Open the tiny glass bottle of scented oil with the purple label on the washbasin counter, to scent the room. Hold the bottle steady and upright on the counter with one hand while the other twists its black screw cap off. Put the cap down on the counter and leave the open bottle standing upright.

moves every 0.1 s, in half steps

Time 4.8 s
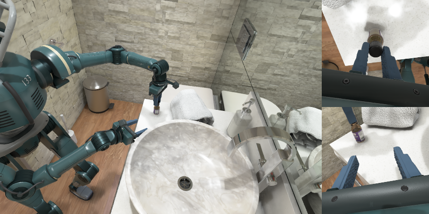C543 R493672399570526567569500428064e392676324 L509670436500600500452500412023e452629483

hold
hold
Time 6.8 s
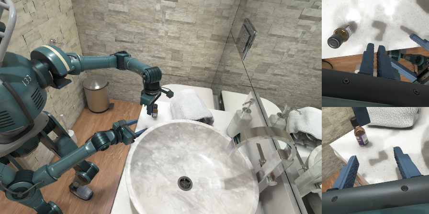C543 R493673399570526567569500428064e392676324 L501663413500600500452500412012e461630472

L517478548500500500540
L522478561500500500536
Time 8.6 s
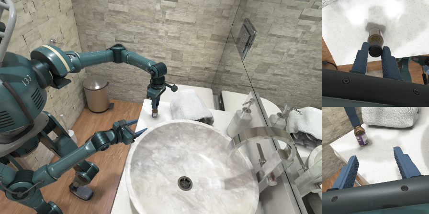C543 R493672399570526567569500428064e392677324 L507670430500600500451500413023e454626482

hold
hold
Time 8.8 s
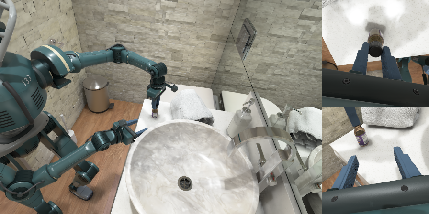C543 R493672399570526567569500428064e392677324 L507670430500600500451500413023e454626482

L496488489
L493478477
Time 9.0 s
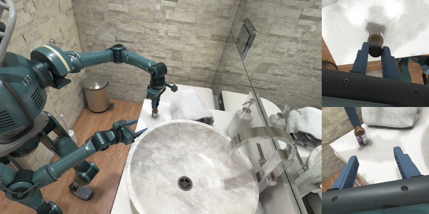C543 R493673399570526567569500428064e392677324 L507669429500600500451500413023e454626481

L486480458
L480488444
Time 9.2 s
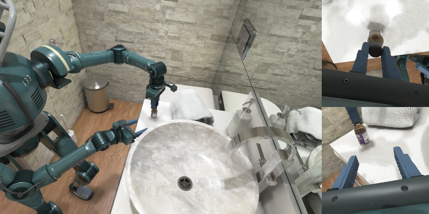C543 R493672399570526567569500428064e392677324 L506667425500600500451500413023e456626480

L478496434
L478502434
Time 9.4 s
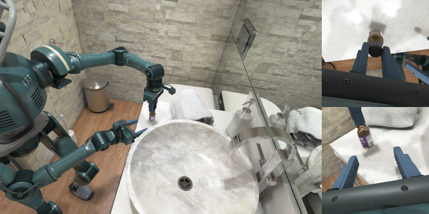C543 R493672399570526567569500428064e392677324 L503666418500600500451500413023e458628476

L482508443
L485512456
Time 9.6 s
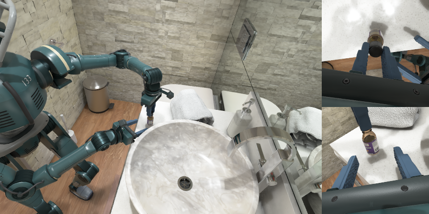C543 R493673399570526567569500428064e392677324 L501666413500600500451500413023e460629473

L491516472
L494518484
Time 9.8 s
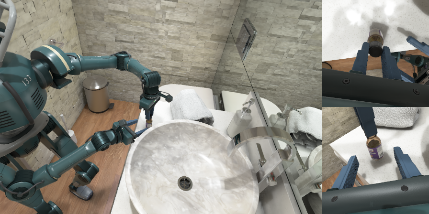C543 R493672399570526567569500428064e392677324 L500668409500600500451500413023e461631471

L498512495
hold
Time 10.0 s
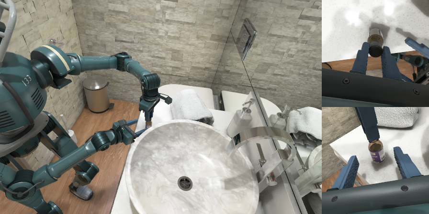C543 R493672399570526567569500428064e392677324 L500670408500600500451500413023e462631471

hold
Re505494489
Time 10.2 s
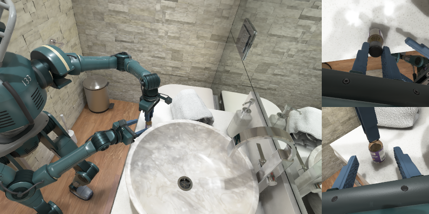C543 R493672399570526567569500428064e392677324 L500670408500600500451500413023e462631471

Re515486474
Re520478461
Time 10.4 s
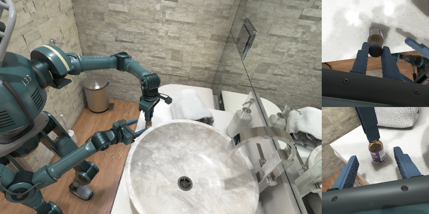C543 R493672399570526567569500428064e394675322 L500670408500600500451500413023e462631471

Re523472460
R506508507e524470472
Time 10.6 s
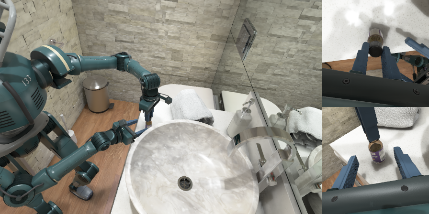C543 R493672399570526567569500428064e396672318 L500670408500600500451500413023e462631471

R518522517e526472497
R530530530e529474523
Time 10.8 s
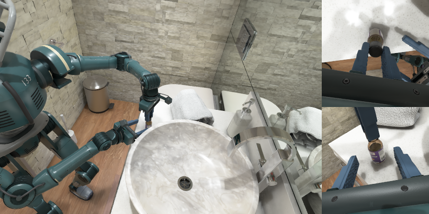C543 R494674400570526567569500428064e399669317 L500670408500600500451500413023e461631471

R539526540
R539520538
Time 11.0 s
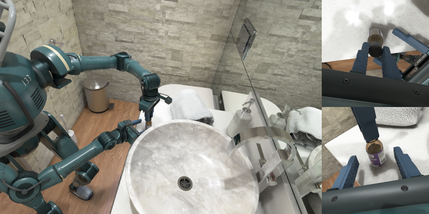C543 R499677405570525567569500428064e402666321 L500670408500600500451500413023e462631471

R534514531
R522510519
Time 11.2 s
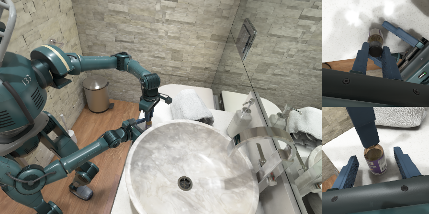C543 R503679408570525567569500428064e405663325 L500670408500600500451500413023e462631471

R509504509
hold
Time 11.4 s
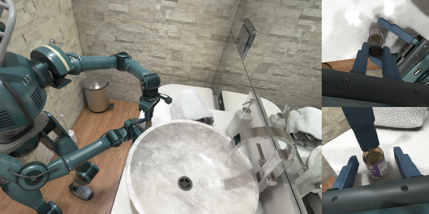C543 R504679409570525567569500428064e407661326 L500670408500600500451500413023e462631471

hold
R499500502500500500460
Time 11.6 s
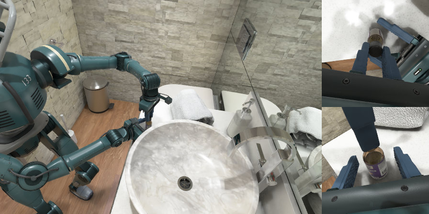C543 R504679409570525567569500428064e407661326 L500670408500600500451500413023e462631471

R500500500500500500460
R500500500500500500460
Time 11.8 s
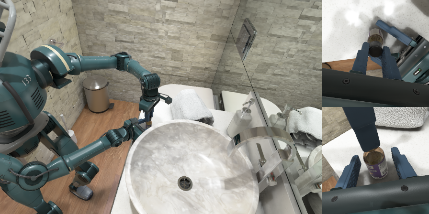C543 R504679410570525567569500428051e406661326 L500670408500600500451500413023e462631471

R500500500500500500460
R500500500500500500460
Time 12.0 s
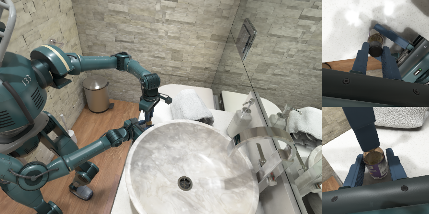C543 R504679409570525567569500428033e406661326 L500670408500600500451500413023e461631471

R500500500500500500467
hold
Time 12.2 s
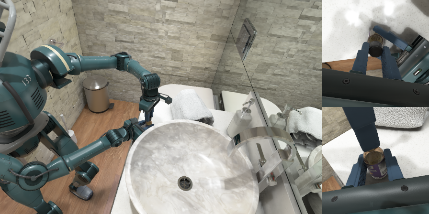C543 R504679409570525567569500428031e406661326 L500670408500600500451500413023e461631471

hold
hold
hold
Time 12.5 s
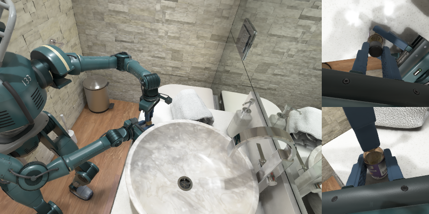C543 R504679409570525567569500428031e406661326 L500670408500600500451500413023e462631471

R500502500 L500502500499476502500
L500502500499450502500
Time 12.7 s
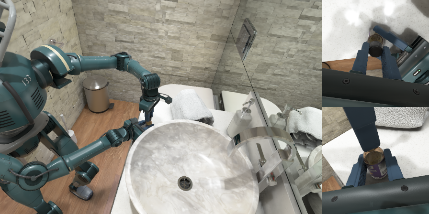C543 R504679409570525567569500428031e406661326 L500670408500600500457500410023e462631471

L500502500500424500500
L500502500500404500500
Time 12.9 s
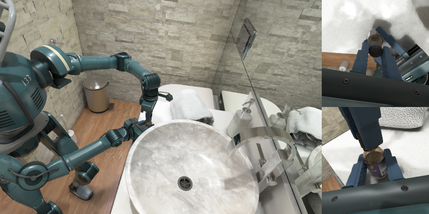C543 R504679409570525567569500428031e406661326 L500670408500600500481500402023e462631471

L500502500499392502500
L500502500497392501500
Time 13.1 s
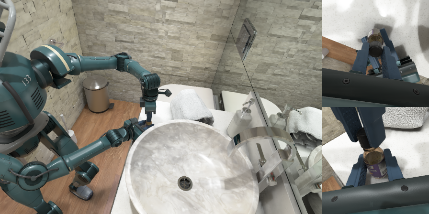C543 R504679410570525567569500428031e406661326 L500669408500600500519500402023e462632470

L499502502497390501500
L499502502499392502500
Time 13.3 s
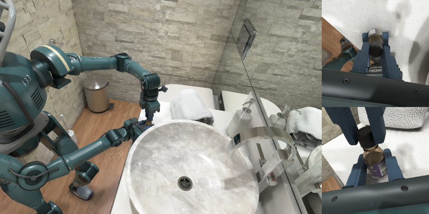C543 R504679410570525567569499428031e406661327 L500669408500600500547500412023e461632470

L501504503499392502500
L499504502499392502500
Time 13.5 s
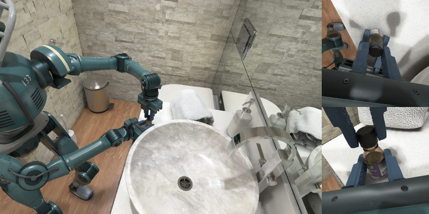C543 R504679410570525567569499428031e406661327 L500669408500600500583500444023e462633470

L499504502499390502500
L499504502500392500500
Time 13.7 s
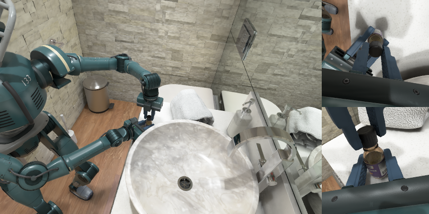C543 R504679410570525567569499428031e406661327 L500669408500600500598500481023e462633470

L499504502500394500500
L499504502499394502500
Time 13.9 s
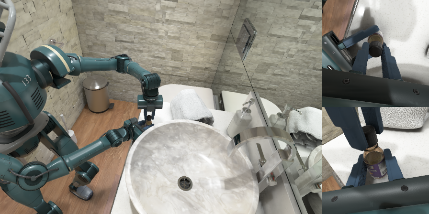C543 R504679410570525567569499428031e406661326 L500669408500600500598500519023e462634470

L499502502499392502500
L499502502500392500500e498498504
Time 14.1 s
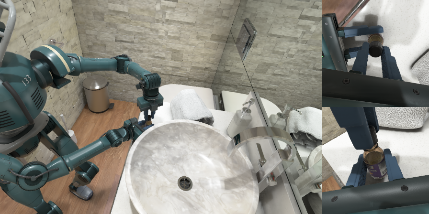C543 R504679410570525567569499428031e406661326 L500669408499600500588501547023e462634469

L499502502500392500500
L497502501500390500500
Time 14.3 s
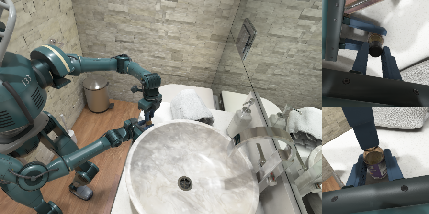C543 R504679410570524567569499428031e406661326 L500669408500600500556500583023e462634469

L497502501500392500500
L497502501500392500500e499488506
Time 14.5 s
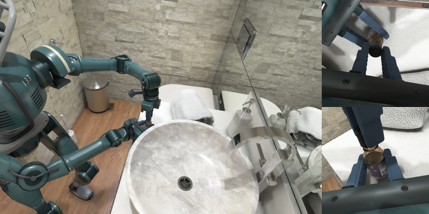C543 R504679410570524567569499428031e406662326 L500669408500600500520500598023e462634469

L497502501499392502500
L497502501499390502500
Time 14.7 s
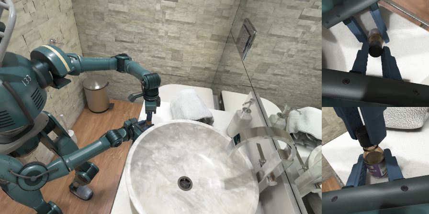C543 R504679410570524567569499428031e406662326 L500669408500600500481500598023e462633470

L497502501499392502500
L497502501500392500500
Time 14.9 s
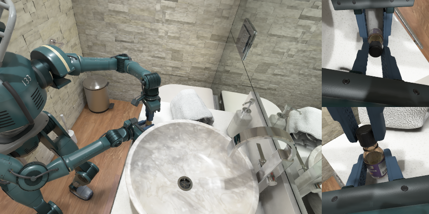C543 R504679410570524567569499428031e406661326 L500669408500600500453500588023e462633470

L498502499500392500500
L498502499499394502500
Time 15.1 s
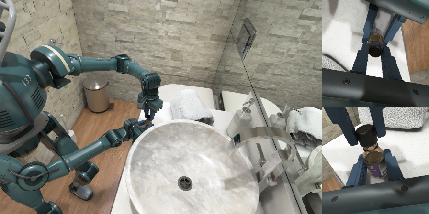C543 R504679409570524567569500428031e406662326 L500669408500600500417500556023e462634470

L498502499499394502500
L500500500500396500500
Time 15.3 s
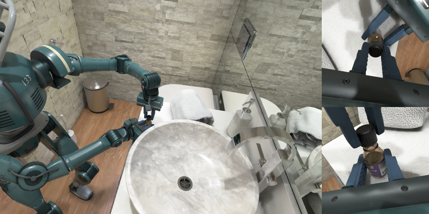C543 R504679409570525567569500428031e406661326 L500669408500600500402500520023e461635469

L500496500500420500500
L500492500498448499500
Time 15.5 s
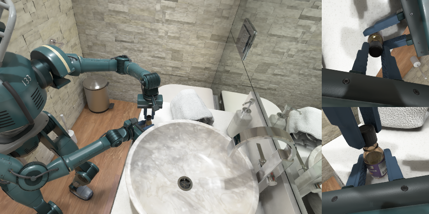C543 R504679409570525567569500428031e406661326 L500669408500600500401500489023e462635469

L500492500497474501500
hold
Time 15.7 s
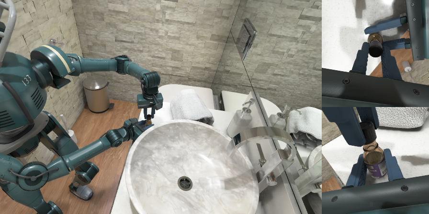C543 R504679409570525567569500428031e406661326 L500668408500600500402500478023e461635469

hold
hold
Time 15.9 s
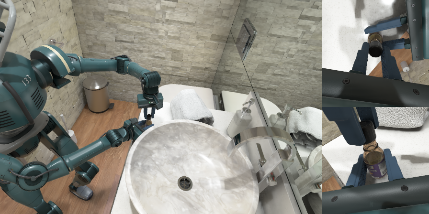C543 R504679409570525567569500428031e406661326 L500668408500600499403500477023e461635469

L500482500e504484500
L504466500503506499500e510470498
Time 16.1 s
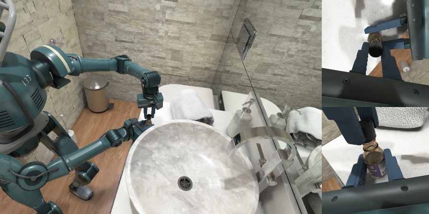C543 R504679409570525567569500428031e406661326 L500667408500600499403500478023e462634469

L532464508501530498500e511466494
L560478517500556500500e512474488
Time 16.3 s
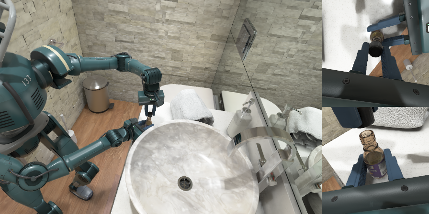C543 R504679409570525567569500428031e406662326 L501663408500600500402500482023e463630469

L576498522500570500500e512484484
L576518522501576498500
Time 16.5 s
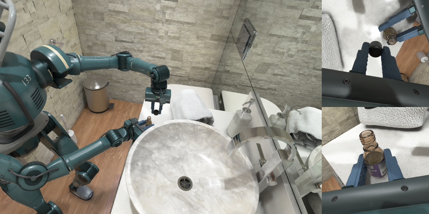C543 R504679409570525567569500428031e406661326 L510661411499600500401499512023e465628467

L560544519501576498500
L537568511501574498500
